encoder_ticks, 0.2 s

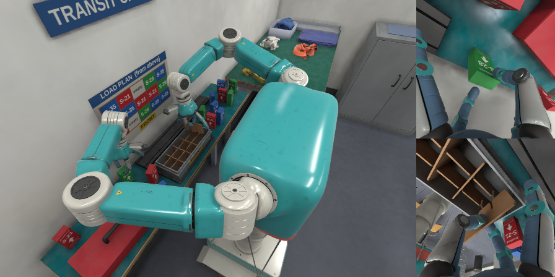R joints 101 41 -90 101 -68 81 -14, 392 -96 119, -17 -6 -98, 1 -100 6, 0, tips 0 -6 122, 75 0 122, 0 5 122, -76 0 122. L joints 84 46 -76 88 -97 96 -131, 519 225 93, 4 24 -97, -99 16 -1, 33, tips 0 23 124, 96 0 108, 0 -23 123, -90 0 114. Torso joints 429. Base. Camera -2 472 744, 33 -60 -73, -88 -47 -2
3202,2509,1025,3198,1275,2971,1890,0,0,-6,122,75,0,122,0,5,122,-76,0,122,3008,2571,1183,3045,941,3138,558,33,0,23,124,96,0,108,0,-23,123,-90,0,114,429,0,0,2048

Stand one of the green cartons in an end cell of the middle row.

3192,2506,1017,3201,1257,2958,1894,0,0,6,115,75,0,122,0,-13,111,-75,0,122,2996,2569,1178,3048,931,3124,560,33,0,23,124,95,0,108,0,-23,123,-94,0,110,429,0,0,2048
